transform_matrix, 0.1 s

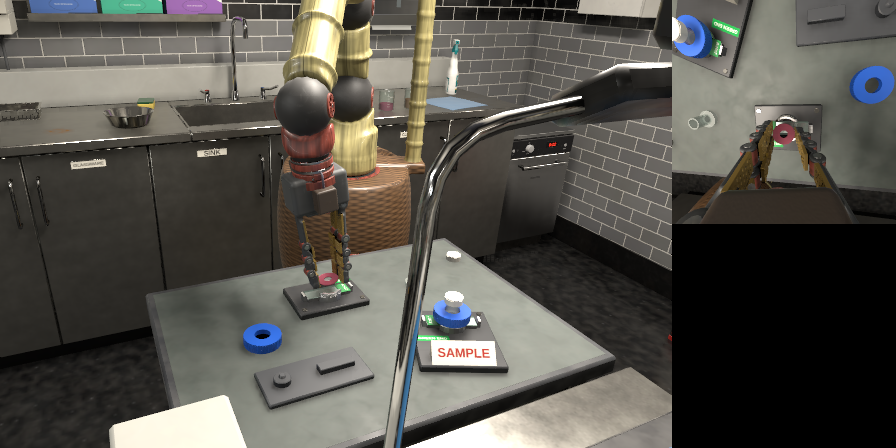R 612 -68 57, -5 14 -99, 37 -92 -15, 34. Base. Camera 1378 -98 486, -91 5 -41, 4 100 3
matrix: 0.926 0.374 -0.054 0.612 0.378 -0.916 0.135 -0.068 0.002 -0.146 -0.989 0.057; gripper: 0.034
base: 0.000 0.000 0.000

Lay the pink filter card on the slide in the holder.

matrix: 0.926 0.374 -0.053 0.614 0.378 -0.916 0.135 -0.068 0.002 -0.146 -0.989 0.054; gripper: 0.032
